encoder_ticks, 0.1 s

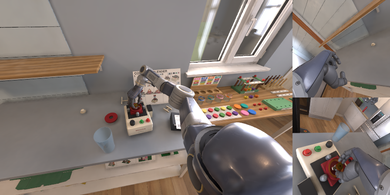R joints 31 82 -74 27 108 -99 -102, 594 -274 150, 0 0 -100, -17 99 0, 31, tips 14 24 124, 23 69 126, 6 70 125, -10 40 66, -21 39 59. L joints 69 66 -47 121 50 -91 29, 481 318 334, 34 3 -94, -94 -8 -34, 15, tips 17 -25 106, 17 -68 108, 6 -44 74, -10 -40 66, -21 -39 59. Torso joints 603. Base. Head -33 39. Camera 106 -46 654, 65 -42 -64, -54 -84 0
2396,2977,1208,2353,3277,927,886,31,14,24,124,23,69,126,6,70,125,-10,40,66,-21,39,59,2830,2796,1512,3424,2616,1012,2375,15,17,-25,106,17,-68,108,6,-44,74,-10,-40,66,-21,-39,59,603,0,0,2048,1675,2497

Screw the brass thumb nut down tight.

2396,2976,1208,2354,3276,929,889,21,15,29,124,23,63,126,6,65,125,-10,40,66,-21,39,60,2830,2796,1512,3424,2616,1012,2375,15,17,-25,106,17,-68,107,6,-44,74,-10,-40,66,-21,-39,58,603,0,0,2048,1675,2497
